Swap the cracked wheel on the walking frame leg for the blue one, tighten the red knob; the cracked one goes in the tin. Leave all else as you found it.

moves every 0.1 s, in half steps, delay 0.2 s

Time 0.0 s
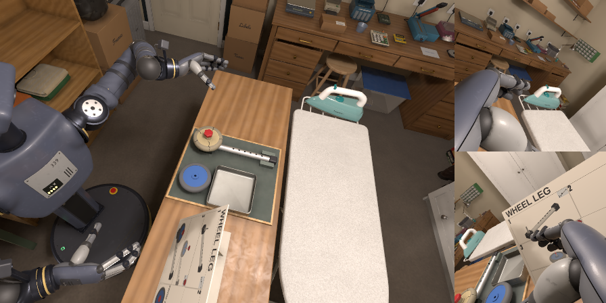C556 R452661289542527587590493458096t515488623i521606624m504606625r487607622l472604602e379723238 L512632415592528471468510406096t515512623i521394624m504394625r487393622l472396602e433658471

hold
R500498500 L500498500
R500490500e500490500 L500490500e500490500
R500480500e499480502 L500480500e497478500
R498472499e499472502 L498472499e497468500
R498464499e500464500 L498464499e500466500
R500456500e502456497 L500456500e507466498
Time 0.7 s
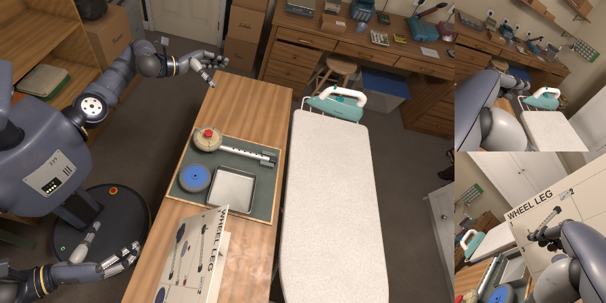C556 R452658289542527587590494458096t515488623i521606624m504606625r487607622l472604602e379721238 L512628415592528471467510406096t515512623i521394624m504394625r487393622l472396602e433656471

R500448500e506450495 L500448500e516470495
R500450500e507452498 L500450500e514466495
R500458500e500458500 L500458500e501460498
R499462502e497462500 L500460500e497456500
R499460502e500460500 L498458499e500458500
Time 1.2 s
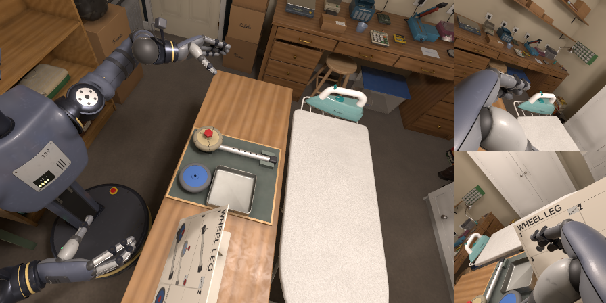C556 R452645289542527587590494458096t515488623i521606624m504606625r487607622l472604602e380709238 L512616415592528471468510406096t515512623i521394624m504394625r487393622l472396602e435647470

R500458500e503460500 L500458500e503462500
R501460498e500462500 L500462500e500462500
R500464500e497464500 L500464500e496458502
R498462499e500462500 L500460500e500462500
R498464499e499464502 L498464499e499462502
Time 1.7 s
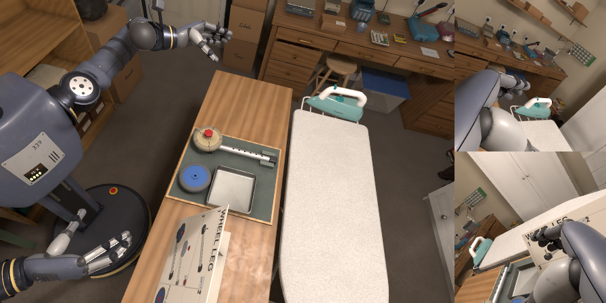C556 R452634289542527587590494458096t515488623i521606624m504606625r487607622l472604602e380697238 L512605415592528471468510406096t515512623i521394624m504394625r487393622l472396602e435635470

R500462500e499462502 L500462500e500462500
R500458500e500458500 L500458500e503462500
R500456500e501456498 L500456500e503460500
R500460500e499460502 L500460500e496456502
R500460500e499460502 L500460500e497456500
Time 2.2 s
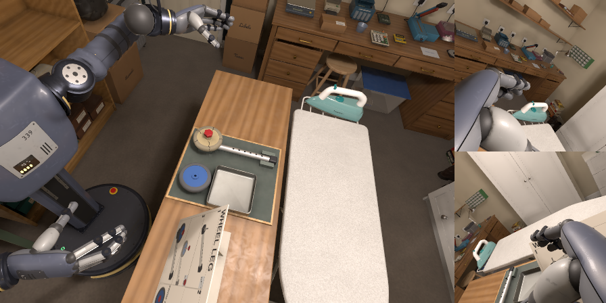C556 R452623289542527587590493458096t515488623i521606624m504606625r487607622l472604602e380687238 L511593415592528471468510406096t515512623i521394624m504394625r487393622l472396602e436624470

R500460500e500460500 L498458499e497456500
R500462500e500462500 L500462500e499460502
R500460500e500460500 L500462500e500462500
R500458500e500458500 L500458500e500460500
R500458500e500458500 L500458500e500458500
